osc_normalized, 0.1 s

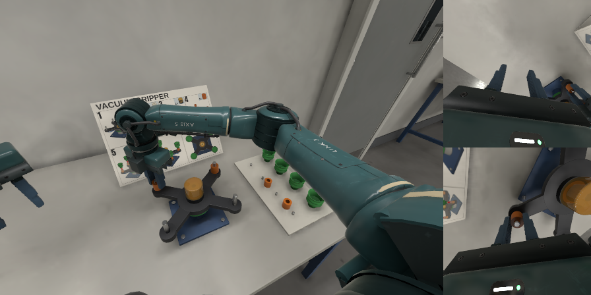R 493 -9 115, -1 0 -100, -78 -63 1, 25. L 440 233 203, 0 0 -100, 50 -87 0, 44. Base. Camera 108 -36 494, 73 -33 -60, -42 -91 0

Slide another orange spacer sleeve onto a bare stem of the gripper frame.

[0.000, -0.001, -0.011, 0.000, 0.000, 0.000, 0.73, 0.000, 0.000, 0.000, 0.000, 0.000, 0.000, 0.19, 0.000, 0.000, 0.000]
